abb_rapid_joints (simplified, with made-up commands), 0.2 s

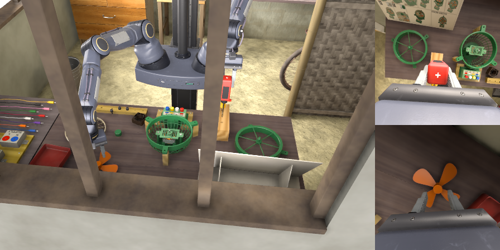R joints 15 71 20 41 -41 70 -25, 665 -280 75, 0 0 -100, 52 -86 0, 51. L joints -19 1 -12 121 -29 49 24, 388 231 290, 26 1 -97, 3 -100 0, 42. Torso joints 580. Base. Camera 1511 174 1085, -73 -7 -68, -10 99 1
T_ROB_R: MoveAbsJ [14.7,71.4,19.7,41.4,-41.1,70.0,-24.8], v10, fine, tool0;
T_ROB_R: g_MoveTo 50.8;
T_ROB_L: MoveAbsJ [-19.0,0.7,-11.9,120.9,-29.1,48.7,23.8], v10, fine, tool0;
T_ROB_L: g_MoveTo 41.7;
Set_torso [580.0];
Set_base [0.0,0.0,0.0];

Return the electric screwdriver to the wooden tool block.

T_ROB_R: MoveAbsJ [14.7,71.4,19.6,41.5,-41.1,69.9,-24.7], v10, fine, tool0;
T_ROB_L: MoveAbsJ [-17.7,2.1,-12.8,123.4,-30.0,44.3,23.8], v150, fine, tool0;
T_ROB_L: g_MoveTo 28.9;
Set_base [-0.2,0.0,0.0];
